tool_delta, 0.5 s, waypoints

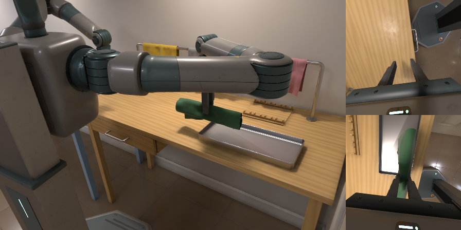R 106 485 914, 0 100 0, -61 0 -79, 24. L -345 486 1196, 0 100 0, -63 0 -78, 50. Base. Camera 1419, -4 48 88, 100 8 0

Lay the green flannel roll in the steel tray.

R663494521501501498495 L500500500 B500500500
